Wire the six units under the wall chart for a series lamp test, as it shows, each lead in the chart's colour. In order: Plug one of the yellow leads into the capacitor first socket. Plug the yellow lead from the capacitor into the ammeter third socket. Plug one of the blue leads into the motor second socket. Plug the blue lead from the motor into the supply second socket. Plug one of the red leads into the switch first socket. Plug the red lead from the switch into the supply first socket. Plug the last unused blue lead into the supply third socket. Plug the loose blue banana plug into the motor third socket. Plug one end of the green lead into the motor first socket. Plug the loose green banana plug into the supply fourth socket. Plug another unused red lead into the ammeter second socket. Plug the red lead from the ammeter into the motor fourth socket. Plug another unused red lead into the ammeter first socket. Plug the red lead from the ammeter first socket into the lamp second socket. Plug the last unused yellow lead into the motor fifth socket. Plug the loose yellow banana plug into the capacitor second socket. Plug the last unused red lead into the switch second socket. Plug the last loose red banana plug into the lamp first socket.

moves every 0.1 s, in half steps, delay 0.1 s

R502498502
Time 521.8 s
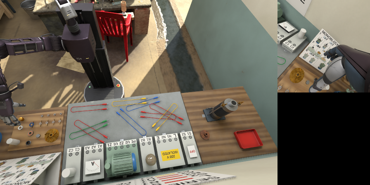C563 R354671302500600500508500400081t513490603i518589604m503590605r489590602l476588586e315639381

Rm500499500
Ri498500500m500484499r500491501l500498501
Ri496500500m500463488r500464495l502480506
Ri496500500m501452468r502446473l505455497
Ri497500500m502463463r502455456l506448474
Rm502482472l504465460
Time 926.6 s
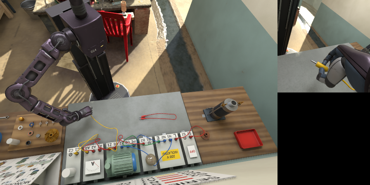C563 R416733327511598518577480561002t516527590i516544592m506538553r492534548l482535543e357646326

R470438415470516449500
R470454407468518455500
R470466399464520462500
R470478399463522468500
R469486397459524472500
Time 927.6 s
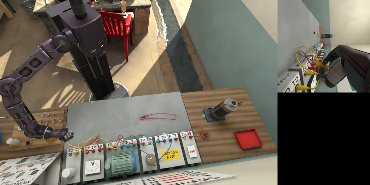C563 R402721274549564441585478547002t515527590i516544592m506538552r491535548l482535543e353646329

R489528422446538506500
R493532440452538510500e520538497
R498530460462532512500
R501522478474524511500
R502514490484514507500
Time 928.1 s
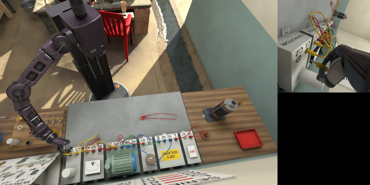C563 R399727258524538411597498525002t515527590i516544592m506538552r491535548l482535543e357655328

hold
R504500502t501522485i507475473r500501499
hold
hold
hold
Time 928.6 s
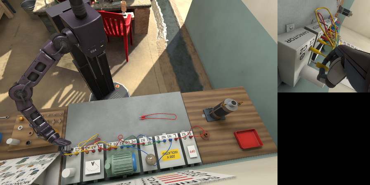C563 R399728258521535409597500523002t514527590i516545592m506538552r491536547l482535543e357656329

hold
hold
R502504502
R502510502500502498500
R502518502500502496500
R502522500500502496500
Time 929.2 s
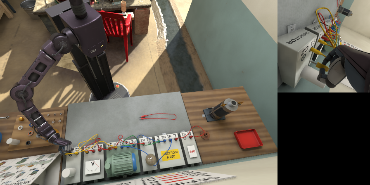C563 R399730257521535409598498522002t514527590i516545592m506538552r491536547l482535543e358658329

R502520500502502496500
R502514502
R502510502
R502508502
R502506502
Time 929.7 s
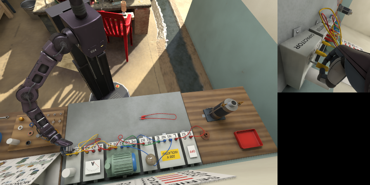C563 R399734257521535409598496521002t514527590i516545592m506538552r491536547l482535543e361662329

R502504502
hold
hold
R500500502
hold
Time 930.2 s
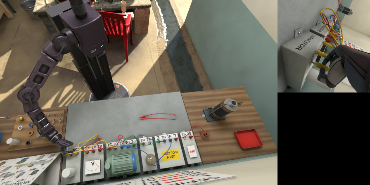C563 R399735257521535409598496521002t513527590i516545592m506538552r491536547l482535543e361663329

hold
hold
hold
R500502504
R498506504
R498512504502500500500
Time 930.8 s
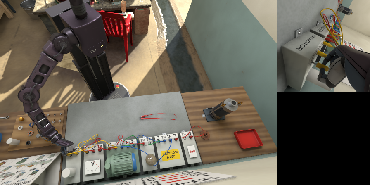C563 R399735257521535409598496521002t513527590i516545592m506538552r491536547l482535543e362664329

R496518504504500502500t503521486i507474471
R494522502506500502500
R492522500506500502500
R492526500
R492528500504500504500
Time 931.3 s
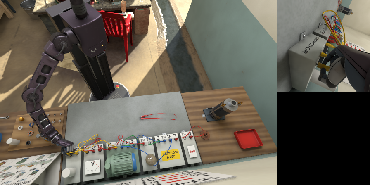C563 R398739258521538410598495521001t511529589i516546592m506538552r491536547l482535543e364667329

Rt506519489
Rt507521486i507473477
R494516502
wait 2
R498506502500500502500t504511494i504484490
R502498504t501500500i500499500
